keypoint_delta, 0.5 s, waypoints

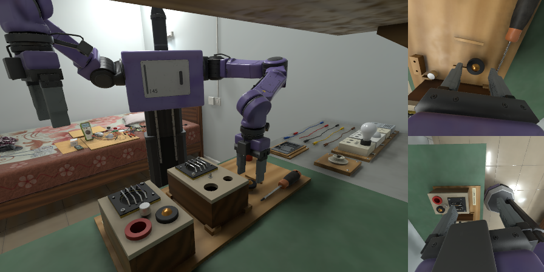R -315 87 414, 0 100 0, -75 0 66, 94. L 132 318 567, -1 100 0, 64 0 -77, 60. Camera 1184, -1 32 95, 100 4 0

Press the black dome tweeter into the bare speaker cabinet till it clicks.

R500500500 L498514499501500499501500499
